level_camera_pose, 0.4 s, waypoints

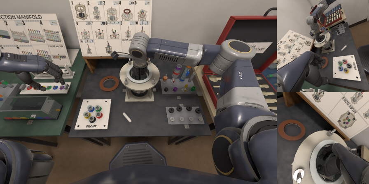R -3 470 381, 4 94 -34, -1 34 94, 20, tips 15 29 124, 23 64 126, 6 64 125, -10 40 66, -22 39 60. L -320 321 237, 1 100 0, -86 1 -51, 42, tips 15 -16 126, 20 -80 127, 4 -64 120, -12 -68 119, -27 -73 109. Base. Camera 566, 0 84 54, 100 0 0
R499617345504594466499534594020t500500500i500500500m500500500r500500500l500500500 L420580309501600500414501449042t500500500i500500500m500500500r500500500l500500500 B500500500

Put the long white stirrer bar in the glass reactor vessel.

R499617345504594466499534594019i500501500 L420580309501600500414501449072t500528497i494475496m502522458r502528447l506535453
